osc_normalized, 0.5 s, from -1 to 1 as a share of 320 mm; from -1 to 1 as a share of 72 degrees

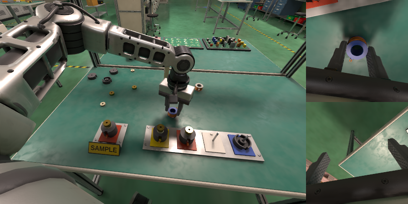R 250 -420 281, 0 1 -100, 20 98 1, 110. L 447 94 33, 0 0 -100, 10 100 0, 37. Base. Head 24 45. Camera 115 33 401, 65 29 -70, 41 -91 0

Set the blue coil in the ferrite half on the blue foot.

[0.000, 0.000, 0.000, 0.000, 0.000, 0.000, -1.00, -0.025, -0.181, 0.147, 0.000, 0.001, -0.464, 0.37, 0.000, 0.000, 0.000, 0.000, 0.000]
